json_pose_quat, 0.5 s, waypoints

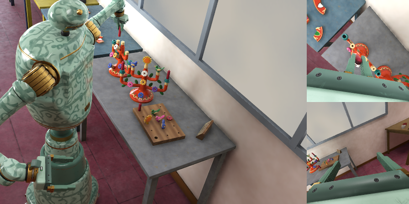R 289 -475 1143, 84 50 -21, 48 -87 -12, 110. L 41 781 1125, 5 26 -96, 97 -23 -1, 16. Base. Camera 643 -1185 2112, -11 79 -61, 96 25 15
{"right": {"position": [0.289, -0.475, 1.143], "rotation": [0.203, -0.761, -0.160, -0.596], "gripper": 0.110}, "left": {"position": [0.041, 0.781, 1.125], "rotation": [0.087, -0.777, -0.615, -0.104], "gripper": 0.016}, "base": [0.000, 0.000, 0.000]}

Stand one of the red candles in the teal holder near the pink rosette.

{"left": {"position": [-0.011, 0.854, 1.061], "rotation": [0.119, -0.697, -0.698, -0.117], "gripper": 0.012}}
